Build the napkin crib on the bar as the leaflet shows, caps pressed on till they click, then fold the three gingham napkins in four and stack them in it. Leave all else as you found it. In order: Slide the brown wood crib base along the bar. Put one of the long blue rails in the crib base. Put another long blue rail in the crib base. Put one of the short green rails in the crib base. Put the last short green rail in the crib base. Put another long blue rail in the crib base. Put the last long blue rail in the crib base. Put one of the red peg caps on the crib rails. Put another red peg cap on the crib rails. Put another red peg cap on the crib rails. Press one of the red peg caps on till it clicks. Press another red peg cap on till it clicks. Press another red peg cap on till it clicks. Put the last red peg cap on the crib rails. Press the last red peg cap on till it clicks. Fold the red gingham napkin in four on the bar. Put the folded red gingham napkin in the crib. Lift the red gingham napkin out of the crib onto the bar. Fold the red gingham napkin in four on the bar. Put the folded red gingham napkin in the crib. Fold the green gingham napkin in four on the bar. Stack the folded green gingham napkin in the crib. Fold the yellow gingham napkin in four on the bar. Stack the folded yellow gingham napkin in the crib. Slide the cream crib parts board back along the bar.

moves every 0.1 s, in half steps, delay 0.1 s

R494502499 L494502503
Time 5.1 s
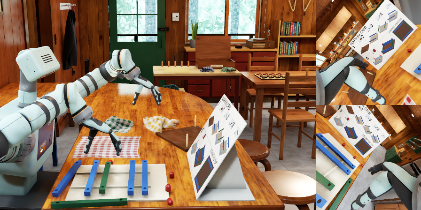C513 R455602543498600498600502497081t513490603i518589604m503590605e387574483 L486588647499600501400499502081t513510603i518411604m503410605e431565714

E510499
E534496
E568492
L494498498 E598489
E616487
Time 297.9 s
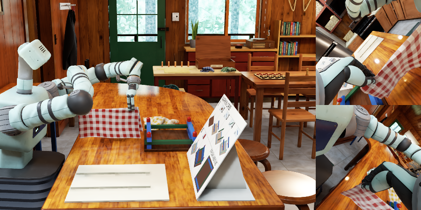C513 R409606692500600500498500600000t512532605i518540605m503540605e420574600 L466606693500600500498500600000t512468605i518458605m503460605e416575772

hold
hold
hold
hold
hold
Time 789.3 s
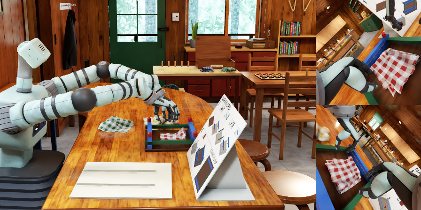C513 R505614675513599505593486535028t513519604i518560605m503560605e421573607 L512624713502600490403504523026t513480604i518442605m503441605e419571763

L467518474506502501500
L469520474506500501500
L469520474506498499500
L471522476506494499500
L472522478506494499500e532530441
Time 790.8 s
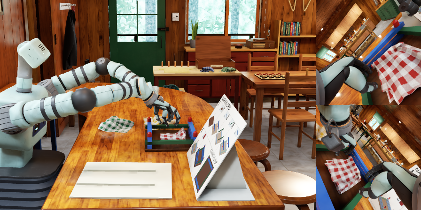C513 R505614675513599505593486534028t513519604i518560605m503560605e421573607 L514630712513599502401513491026t513480604i518442605m503441605e420564752

L473528487506492501500
L473532487506494501500
L473538487506496503500
L473542487
L471540486503504504500
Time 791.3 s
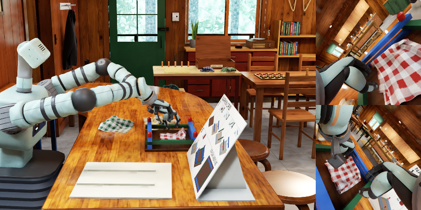C513 R505614675513599505593486535028t513519604i518560605m503560605e421573607 L515633712516598507403517481026t513480604i518442605m503441605e421565747

L471532488
L471524488501504504500
hold
hold
hold
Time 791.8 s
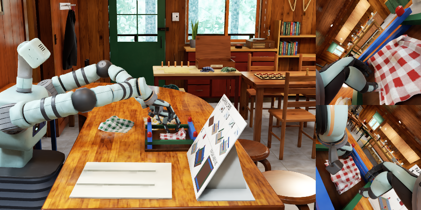C513 R505614675513599505593486534028t513519604i518560605m503560605e421573607 L515637712516598507404518480026t513480604i518442605m503441605e422567746

L470520486
hold
hold
L471518488
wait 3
L470518486
L466518486
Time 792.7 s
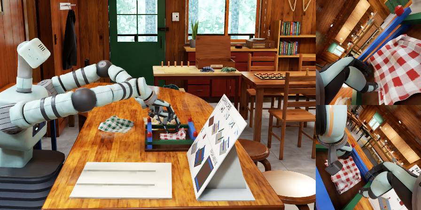C513 R505614675513599505593486534028t513519604i518560605m503560605e421573607 L515637712516598507404518480026t513480604i518442605m503441605e422567746

L464518485
L463516487
L463516487
L463516487501504504500
L463516487
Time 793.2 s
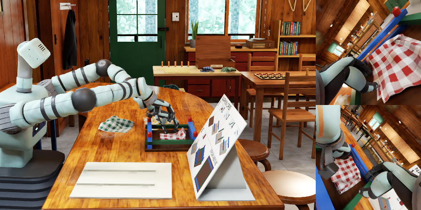C513 R505614675513599505593486534028t513519604i518560605m503560605e421573607 L512638711516598507404517480026t513480604i518442605m503441605e422566746

L463514487
L465514488
L469516490502502502500
L471516490
hold
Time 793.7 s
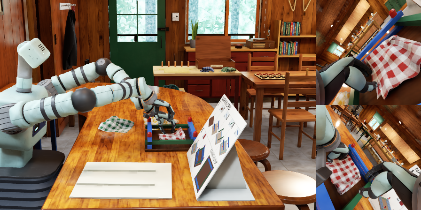C513 R505614675513599505593486535028t513519604i518560605m503560605e421573607 L509638710517598507404518480023t513477604i518442605m503441605e421564747

L477516493t500504501
Lt500505501
hold
L482514496t500508502
Lt501509502
L482512496t501510502
L484508496501504504500
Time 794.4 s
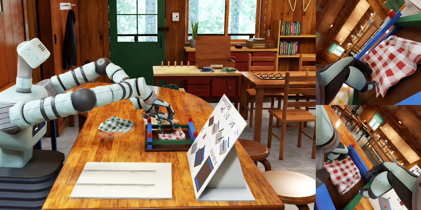C513 R504614675513599505593486535028t513519604i518560605m503560605e421573607 L508638710516598507404517480022t512476604i518442605m503441605e421564747

L484502496499506504500t501510501
L484492496499508506500t500508501
L486484496497512506500t500505500
L485488494497512506500t500497500
L483496490499512506500t500494499
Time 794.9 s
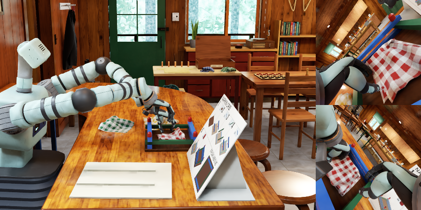C513 R505614675513599505593486535028t513519604i518560605m503560605e421573607 L509635710514599505402515484032t513486605i518442605m503441605e420563749

L484504484501514506500
L486508482501514506500
L484510482501514506500
L484508482499514504500
L482508482499516504500
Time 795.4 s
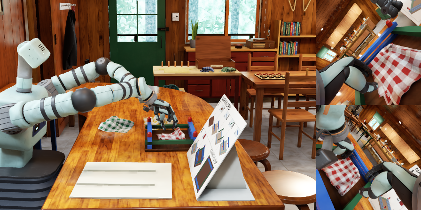C513 R505614675513599505593486535028t513519604i518560605m503560605e421573607 L511633709512599502401512493027t513481605i518442605m503441605e420564751

L480510479501516506500
L483512478501516506500
L483514478501516506500
L485520476501518504500
L489526472501518504500
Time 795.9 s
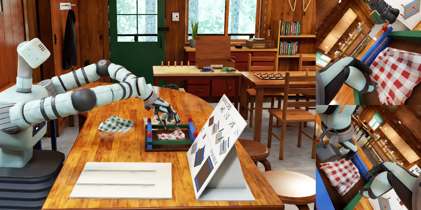C513 R505614675513599505593486534028t513519604i518560605m503560605e421573607 L513632706510600500401510503026t513481605i518442605m503441605e421567751

L489528472501516506500
L486530470501516506500
L482534465501516504500
L476540463501514506500
L469542460
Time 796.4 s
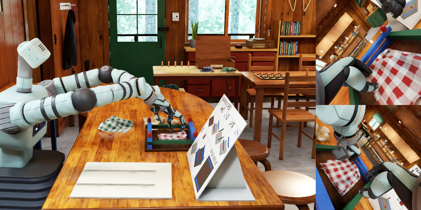C513 R505614675513599505593486534028t513519604i518560605m503560605e421573607 L520635705509600499401510511026t513481605i518442605m503441605e424575748

L461540457
R467508518 L455536456499512506500
L449532455
L445532455
hold
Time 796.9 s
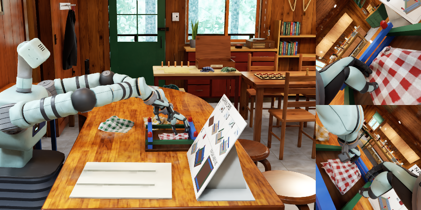C513 R504614674513599505593486534028t513519604i518560605m503560605e421573607 L524638705510600499401510512026t513480604i518442605m503442605e426580745

hold
hold
hold
R466502510 L447510455
R462498501498490502500 L445488457501512506500
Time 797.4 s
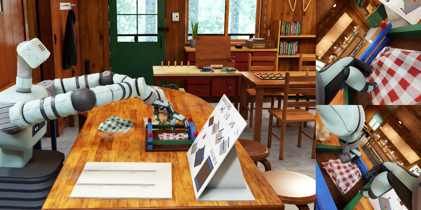C513 R504614675513599505593486535028t513519604i518560605m503560605e421573607 L524638705509600498401509512025t512479604i518442605m503441605e426580745

R456492494498488500500 L438464464503516506500
R449490492498488500500 L429448471503522506500
R445488491498488502500 L418446478503526506500e500500496
R447488489498488502500 L409450485503528506500
R449490490498488500500 L406466490503532506500
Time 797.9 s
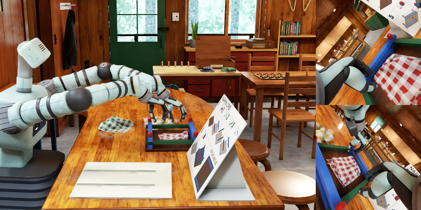C513 R498610669513599506591486539028t513519604i518560605m503560605e419571599 L519620709510599498402510518026t513480604i518442605m503441605e422571752

R451492488500488500500 L410484497503536506500
R455490486500488500500 L415498501505536507500
R458492485500488500500 L419506504505536507500
R456494482500486498500 L420508508503536506500
R456494482502486498500 L422506510503536506500
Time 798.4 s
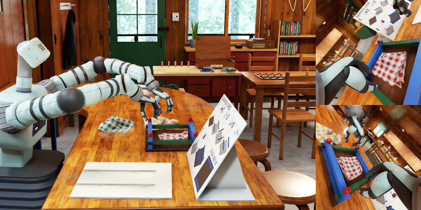C513 R489607664514599508587484547028t513519604i518560605m503560605e414569588 L503614715508600497409508542026t513480604i518442605m503441605e413566770

R456494482502488498500e501518490 L424504513503534504500
R458492483502488496500e503518492 L428504513501534504500
R460492481502488496500 L432504516501532504500
R460494481502488498500 L432504516503532504500
R460494483502488498500 L435508516503532504500
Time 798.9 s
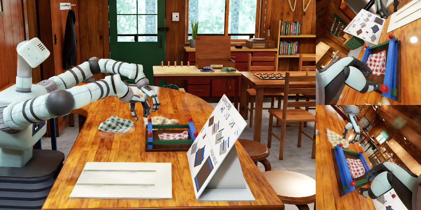C513 R478605659516598512580480557028t513519604i518560605m503560605e407569577 L487613721505600497424506565026t513480604i518442605m503441605e404569784

R462496483502488496500 L439514517501532504500
R463498487504488497500 L443520517501532504500
R465498490504486497500 L445524517501530504500e519528494
R465498490504486497500 L448526516502530502500
R465498490504488497500 L450524516502530502500
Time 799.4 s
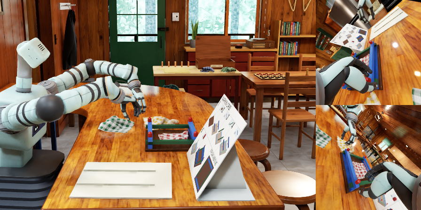C513 R470604655518597517571475566028t513519604i518560605m503560605e401571569 L473617726502600497446503584026t513480604i518442605m503441605e397573793

R467498492504488497500 L449524518502530502500
R465498492504488497500 L447526518502530502500
R465498490505488495500 L447530518502528502500
R467498490505488495500 L452534516502528502500
R471500492504490497500 L458542513502524502500
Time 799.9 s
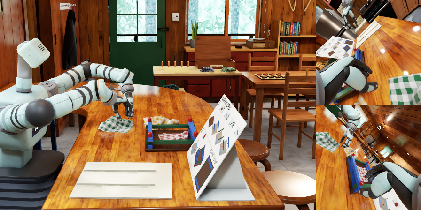C513 R462603652521595524562469572028t513519604i518560605m503560605e395574562 L460625731501600498471502596026t513480604i518442605m503441605e390577799

R474500495504492499500 L467548508502518502500
R480500496502492498500 L475542505500512502500
R486500496 L483528504500508500500
R490500499 L490514503
hold
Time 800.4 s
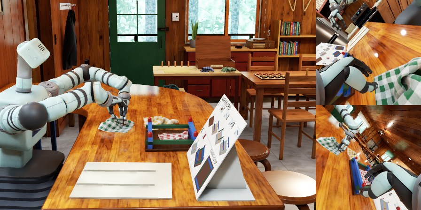C513 R457603650521594527557466575028t513519604i518560605m503560605e390576558 L453635733500600499485501599026t513480604i518442605m503441605e388581801

hold
hold
L496502499500502500500t500506500i500494500m500494500
L496502499500506500500t500507500i500493500m500493500
L496504499500508500500
L496504501500508500500i500497500
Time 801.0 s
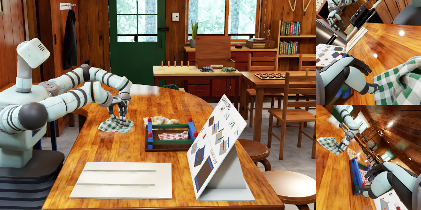C513 R457603650521594527557466575028t513519604i518560605m503560605e390576558 L453635733500600499488501599036t513485604i518436606m503436605e388581801

L496504501500508500500
L496506501500508500500
L496506499500508500500
L494506499500508500500e546516474
L494506501500508498500e546514474
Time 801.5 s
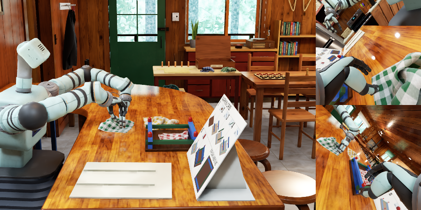C513 R457603650521594527557466575028t513519604i518560605m503560605e390575558 L453636733499600499496501600040t513487604i518435606m503434605e390583800

L496506501500508498500
L496506501500508500500
L496506499500508500500
L496506499500508500500
L494506501500508500500
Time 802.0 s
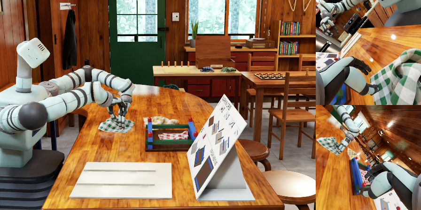C513 R457603650521594527557466575028t513519604i518560605m503560605e390575558 L453638733500600499504501600040t513487604i518435606m503434605e391583800

L494508501500508500500
L494508499502508500500
L496510499500508500500
L496512499500508500500
L494512501500508500500
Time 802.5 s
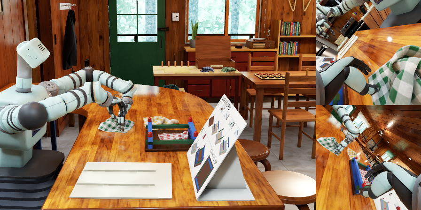C513 R457603650521594527557466575028t513519604i518560605m503560605e390575558 L453640733499600499512501599040t513487604i518435606m503434605e393584799

L494512501500506498500
L496508499500504498500
L496504499500504500500
hold
L496502499
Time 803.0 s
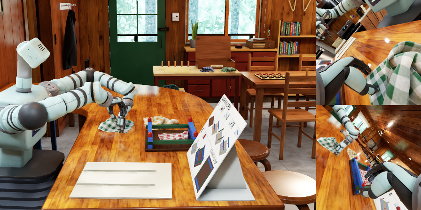C513 R457603650521594527557466575028t513519604i518560605m503560605e390575558 L452642733500600499517501599040t513487604i518435606m503434605e394586798

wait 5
L496502501
hold
hold
hold
L496502499
L496506499
L496508499
hold
L496506501
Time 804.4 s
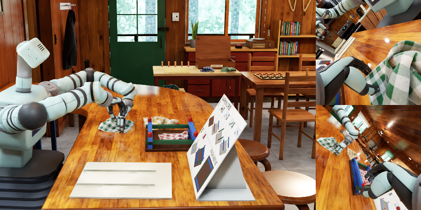C513 R457603650521594527557466575028t513519604i518560605m503560605e390575558 L452643733500600499517501599040t513487604i518435605m503435605e394586798

hold
hold
L496504501i500499500
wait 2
Lt500495500i500505500m500505500
hold
Li500505500m500505500
Lt500496500i500506500m500505500
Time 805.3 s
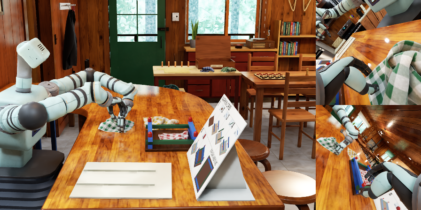C513 R457603650521594527557466575028t513519604i518560605m503560605e390575558 L453643734500600499517501599034t513485604i518438606m503438605e394586798

Lt500496500i500506500m500505500
Lt500496500i500506500m500505500
L496506499t500496500i500506500m500505500
Lt500495500i500506500m500505500
Lt500495500i500507500m500505500
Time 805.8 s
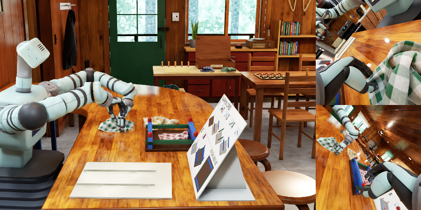C513 R457603650521594527557466575028t513519604i518560605m503560605e390575558 L452643733500600499517501599023t513481605i518445606m503446605e394586798

Lt500495500i500508499m500505500
L496506503t500495500i500509499m500505500
Lt500495500i500508499m500505500
Lt500495500i500506500m500506500
Lt500495500i500506500m500506500
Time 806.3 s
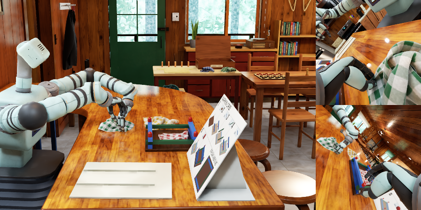C513 R457603650521594527557466575028t513519604i518560605m503560605e390575558 L452643734500600499517501599008t512475605i518455606m503453606e394586798

Lt500494500i500506499m500506500
Lt500493499i500506498m500506499
Lt500492500
Lt501492498i499502500
Lt502481493i498509496m501506497
